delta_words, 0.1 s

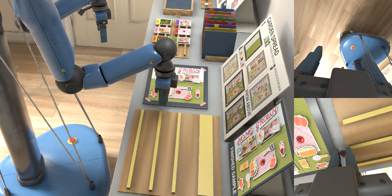R 59 906 991, 0 100 -1, -20 -1 -98, 16. L -205 917 1457, 0 100 0, 23 0 -97, 94. Base. Camera 953, 0 67 74, 100 0 0

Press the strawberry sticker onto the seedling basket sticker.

R right 13 up 1 away 48 cw 4 close 7 L right 0 B500500500
